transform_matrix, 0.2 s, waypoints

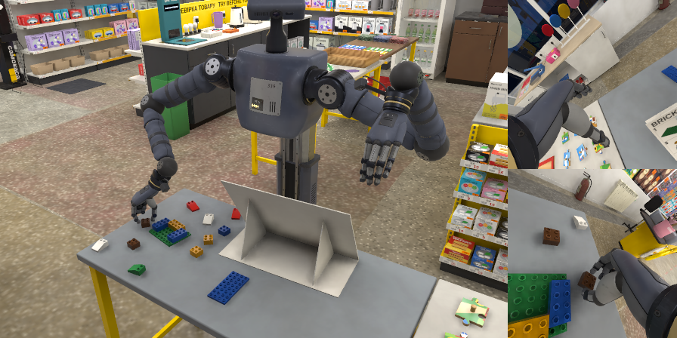R 417 -343 26, 0 0 -100, 75 -66 0, 22, tips 15 21 124, 15 71 126, 7 44 74, -10 41 66, -22 39 60. L 381 476 443, 0 0 -100, -100 0 0, 96, tips 15 12 123, 21 -106 124, 4 -106 125, -13 -107 122, -28 -104 102. Base. Camera 1286 760 907, -73 -51 -45, -56 83 -2
right matrix: 0.660 0.752 -0.004 0.417 0.752 -0.660 -0.003 -0.343 -0.005 -0.001 -1.000 0.026; gripper: 0.022; thumb: 0.015 0.021 0.124; index: 0.015 0.071 0.126; middle: 0.007 0.044 0.074; ring: -0.010 0.041 0.066; little: -0.022 0.039 0.060
left matrix: 0.000 -1.000 0.000 0.381 -1.000 0.000 0.000 0.476 0.000 0.000 -1.000 0.443; gripper: 0.096; thumb: 0.015 0.012 0.123; index: 0.021 -0.106 0.124; middle: 0.004 -0.106 0.125; ring: -0.013 -0.107 0.122; little: -0.028 -0.104 0.102
base: 0.000 0.000 0.000

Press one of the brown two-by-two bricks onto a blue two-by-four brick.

right matrix: 0.659 0.752 -0.004 0.417 0.752 -0.659 -0.003 -0.343 -0.005 -0.001 -1.000 0.021; gripper: 0.015; thumb: 0.015 0.025 0.124; index: 0.015 0.064 0.126; middle: 0.007 0.044 0.073; little: -0.021 0.039 0.059
left matrix: 0.000 -1.000 0.000 0.381 -1.000 0.000 0.000 0.477 0.000 0.000 -1.000 0.443
